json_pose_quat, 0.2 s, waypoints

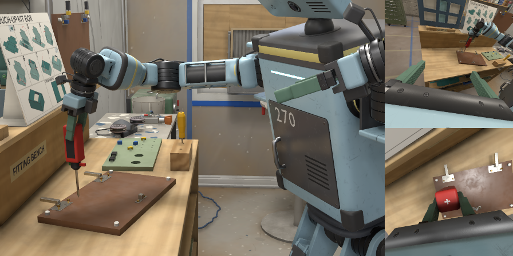R 600 -350 247, 19 -16 -97, -64 -77 0, 42. L 330 331 462, 61 -69 -39, -75 -66 -1, 110. Base. Camera 790 1025 600, -36 -90 -24, -93 37 0
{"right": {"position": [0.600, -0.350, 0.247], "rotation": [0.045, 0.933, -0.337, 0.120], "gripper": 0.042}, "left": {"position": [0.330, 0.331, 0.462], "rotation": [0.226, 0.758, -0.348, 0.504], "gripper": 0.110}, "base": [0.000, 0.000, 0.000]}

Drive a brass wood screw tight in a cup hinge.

{"right": {"position": [0.639, -0.355, 0.247], "rotation": [0.045, 0.931, -0.340, 0.122], "gripper": 0.033}, "left": {"position": [0.330, 0.332, 0.461], "rotation": [0.226, 0.758, -0.348, 0.503]}}
